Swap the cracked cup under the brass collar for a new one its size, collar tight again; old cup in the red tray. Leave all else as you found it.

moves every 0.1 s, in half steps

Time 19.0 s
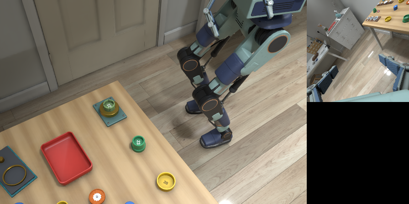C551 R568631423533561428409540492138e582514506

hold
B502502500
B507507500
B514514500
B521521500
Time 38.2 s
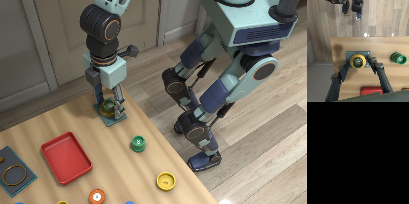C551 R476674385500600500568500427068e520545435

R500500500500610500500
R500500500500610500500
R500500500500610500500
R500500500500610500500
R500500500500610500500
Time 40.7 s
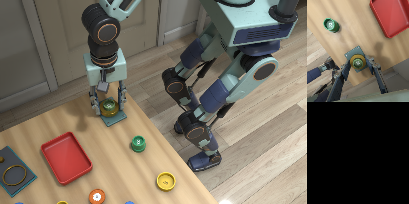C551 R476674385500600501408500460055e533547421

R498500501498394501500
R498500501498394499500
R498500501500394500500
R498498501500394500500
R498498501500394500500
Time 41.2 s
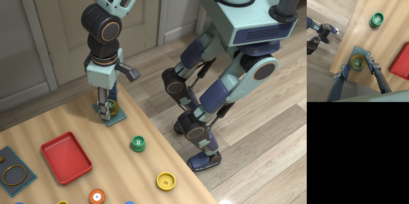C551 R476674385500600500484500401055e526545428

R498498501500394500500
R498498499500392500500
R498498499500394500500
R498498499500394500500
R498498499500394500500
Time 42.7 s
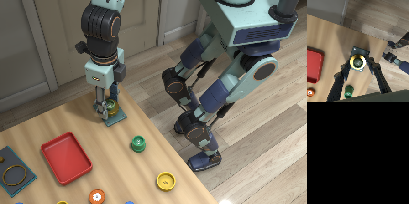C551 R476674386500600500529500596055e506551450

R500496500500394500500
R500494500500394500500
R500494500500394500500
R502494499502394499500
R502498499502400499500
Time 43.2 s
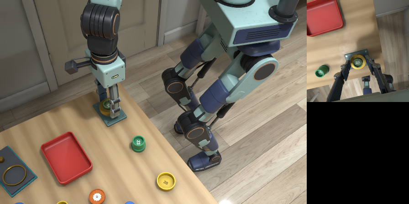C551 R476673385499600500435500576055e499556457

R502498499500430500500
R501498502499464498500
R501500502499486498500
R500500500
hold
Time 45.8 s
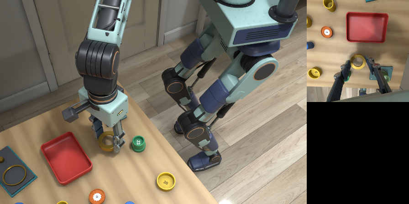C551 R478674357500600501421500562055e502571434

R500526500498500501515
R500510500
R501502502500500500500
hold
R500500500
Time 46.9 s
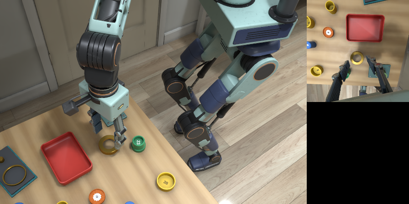C551 R478668359498600499422499563058e502567437

R500456537491514511500
R500478544486520516500
R500494552485522519500
R502500558483524519500
R501500562483524519500
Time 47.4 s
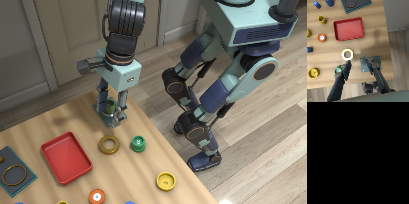C551 R478663372480597487436498577052e508548451

R501500562485522519500
R501502556486520516500
R503502547487518514500
R502500537491516511500
R501500527494512508500
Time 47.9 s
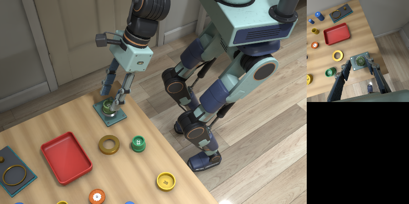C551 R478663385464591479450500587052e522533454

R500500515
R500500508499502502500
hold
hold
hold
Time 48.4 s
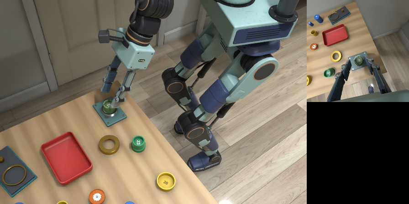C551 R478663387462590479451500587052e524531453

R500516500
R500532500
R500534500
R501526502
R501514502
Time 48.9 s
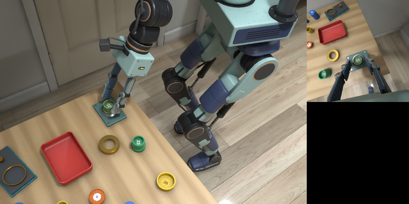C551 R478670387463590479451500587052e522535449

hold
R500500500
R500500500500500500474
hold
R500500500
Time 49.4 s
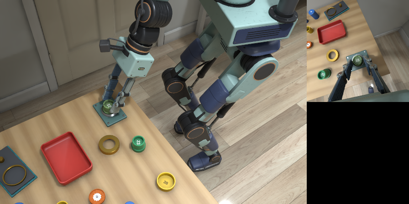C551 R478671387462590479451500587036e522535449

hold
hold
hold
R500500500500500500492
hold
hold
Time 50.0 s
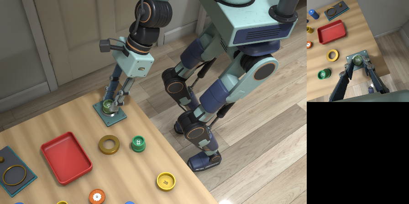C551 R478671387462590479451500587032e522535449

hold
hold
R500480500
R499460498
R496438493
R488428480
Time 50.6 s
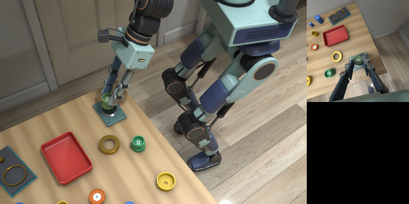C551 R477660386462590479451500587032e525531453

R470444452
R454470424500496500500
R445492407500494500500
R444496404500494500500
R443498402499494502500
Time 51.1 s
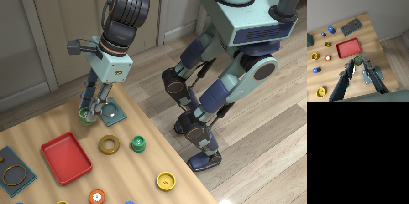C551 R465654364465591479448500586032e516540449

R444502406
R450514417497496503500
R458530433499496502500
R474540460
R491540484
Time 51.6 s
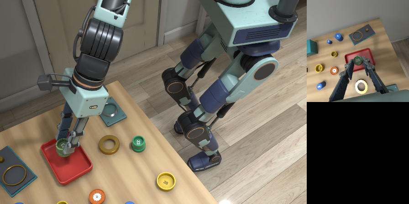C551 R455661347465591478446500584032e508558436

R499526496
R500514500
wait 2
R500500500
hold
R500502500
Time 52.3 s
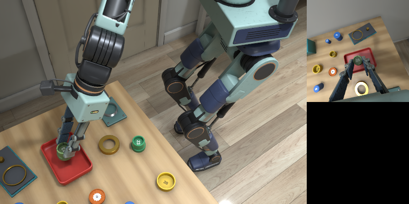C551 R455664347464590477446500584032e508559435

R500512500
R500524500e492514500
R500530500
R500528500
R500522500
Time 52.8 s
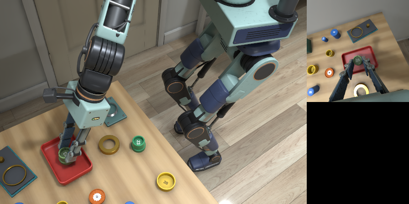C551 R455671347464591477446499584032e506563434

R500514500498500501516
R500506500
R500502500
hold
hold
hold
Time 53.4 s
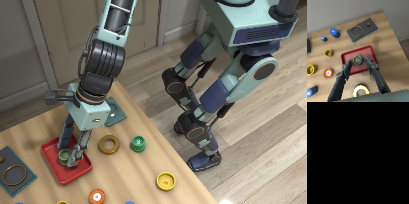C551 R454672347464590477446500584048e506563434

R500476500
R502450501502500499510
R511426503
R525424508500498500500
R558444515500492500500
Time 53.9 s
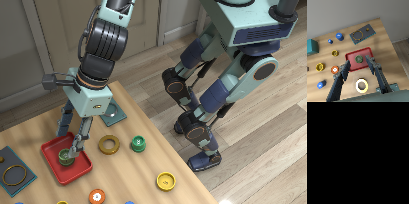C551 R457658347464590477446500584058e509555438

R588472523501488498500
R603492527501488498500
R605500527501488498500
R605502527501488498500
R601504526503488497500
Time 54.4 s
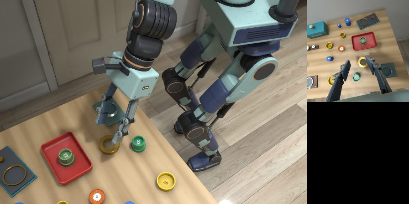C551 R483654354467591473437500577058e520539443

R590516525503488497500e528476505
R572530519501492498500e519488495
R543538511e508502485
R518538503502498499500
R504528501
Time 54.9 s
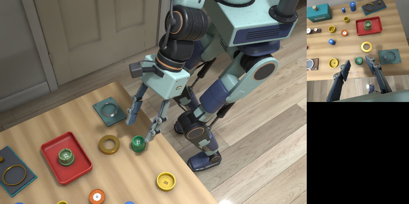C551 R499662358470591472432500573058e525537441

R500514500
hold
hold
R500500500
hold
R500504500
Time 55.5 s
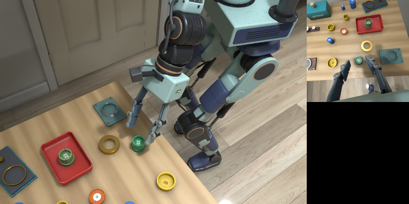C551 R500664358470591473431500573058e524538440

R500520500
R499538498
R499542498
R499534498
R500518500
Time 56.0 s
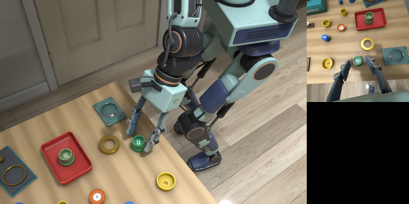C551 R499672358470591473431499573058e523542436

hold
hold
R498500501500500500468
hold
hold
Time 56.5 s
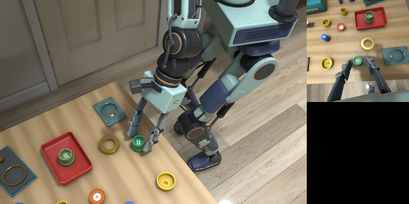C551 R499673358470591473431499573044e523542435

hold
hold
hold
hold
R500498500500500500492
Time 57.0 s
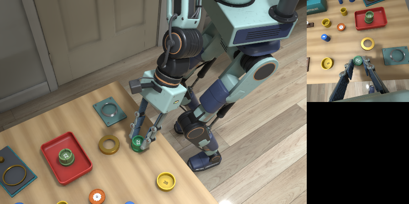C551 R499673358470591473431499573032e523542435

hold
hold
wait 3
R500484500
R500466500
R501448502
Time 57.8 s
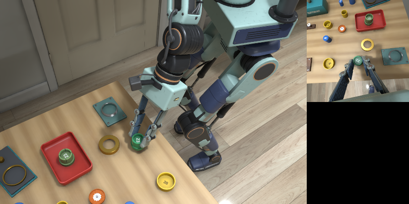C551 R499669358470591472431500573032e524540437

R496438507500502500500
R480442531500508500500
R459458555500514500500
R447478571500518500500
R443494576500520500500
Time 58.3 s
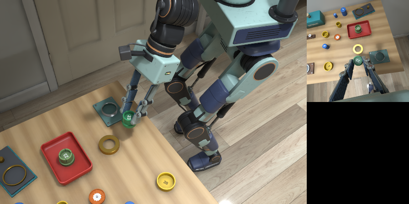C551 R492656369468591475438500579032e526532449

R443502576500520500500
R444506576502520499500
R455520561502516499500
R471536544500510500500
R485540521500506500500
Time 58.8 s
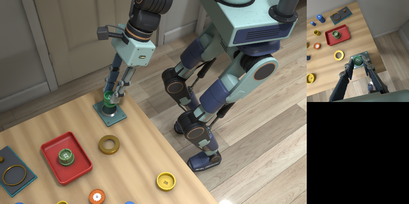C551 R479660386465591480451500587032e525531455

R495532505
R500522500
R500512500
hold
hold
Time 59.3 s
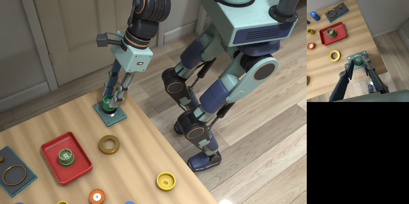C551 R478666387464591481452500588032e523533452

hold
R499502498
R499508498
R499512498
R499514498
R499514498e490510494
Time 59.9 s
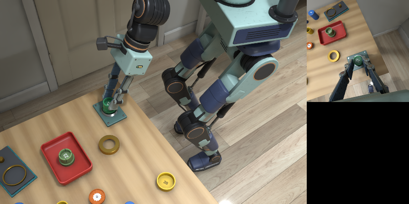C551 R478669386465592481452500588032e522534450

R500514500
R500512500
R502510499
R500506500
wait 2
R500500500
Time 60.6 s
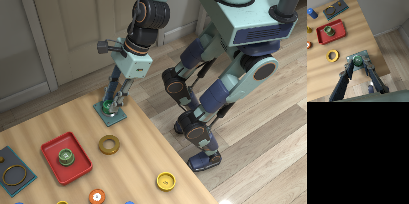C551 R478671386464591481452500588032e521536449

hold
hold
hold
R500500500500500500518
hold
hold
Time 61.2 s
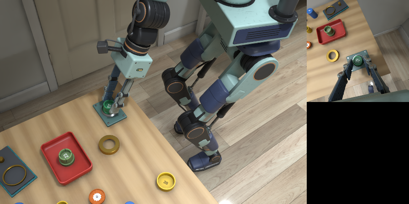C551 R478671386464591481452500588046e521536449

hold
hold
hold
R500494500
R498478501
R499464496500498500526
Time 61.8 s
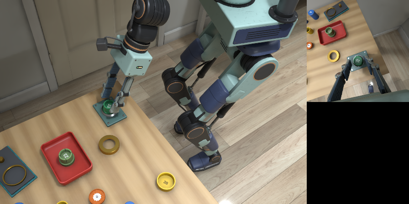C551 R478667386464591481452500588050e522534450

R500458485503494497500
R499464473509488493500
R500482463511480489500
R500498454513474486500
R498504449514472484500
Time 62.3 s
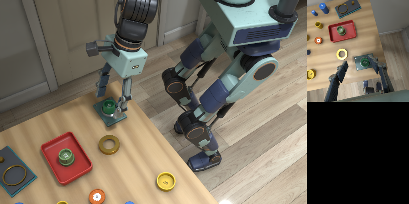C551 R478662377476596484438497578076e515538454

R500506448514472484500
R500508448515472485500
R500508448515472485500
R500506448515474485500
R499508452513476486500
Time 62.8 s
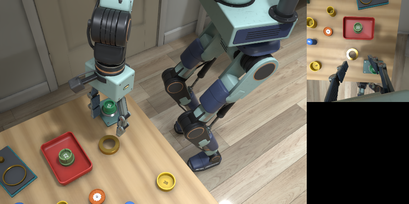C551 R478663363494600495420498560076e504556446

R499510459511476489500
R500514469508482492500
R501522481505490496500
R499526490
R498520494
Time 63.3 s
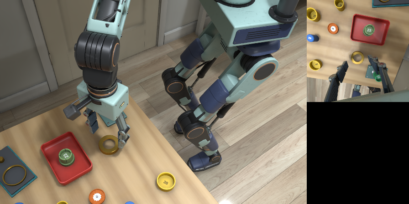C551 R478669357500600501413499550076e502568436

R499508498498500501500
hold
hold
R500518500
R500536500
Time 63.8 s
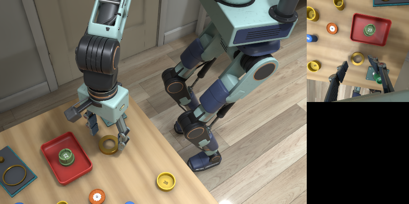C551 R478672357500600500413500550076e502569435

R500540500
R500530500
R500516500
hold
hold
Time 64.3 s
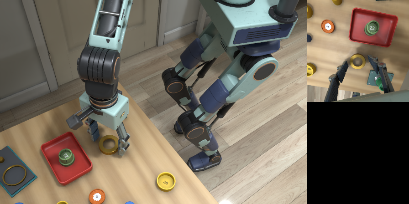C551 R478677357500600500413500550076e501572434

R500500500500500500460
R500500500500500500460
R500500500500500500460
R500500500500500500460
R500500500500500500490
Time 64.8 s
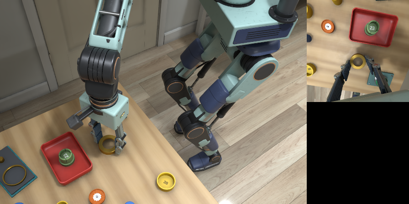C551 R478677357500600500413500550054e501572434

R500500500500500500490
R500500500500500500490
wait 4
R500482500
R500462500
R501440502
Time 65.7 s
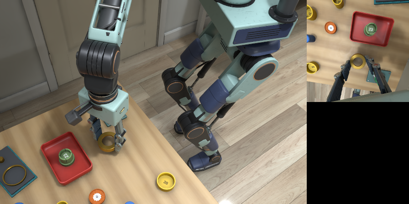C551 R478672357500600500413500550054e502570435

R501432510
R496442538500506500500
R495464570500512500500
R494484591499514498500e490454576
R494496595501514498500
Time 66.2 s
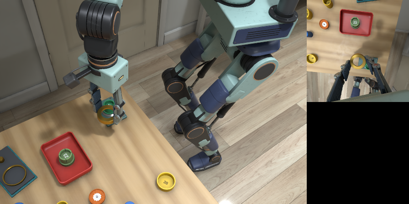C551 R477661373499600499418500557054e502557448

R495504585501514498500
R496510568502512499500
R497518542
R499526519
R499522504
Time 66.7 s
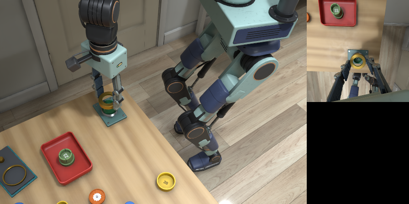C551 R476666386500600500422500562054e501552458

R500510500
R500502500
hold
hold
R500506500
R500514500
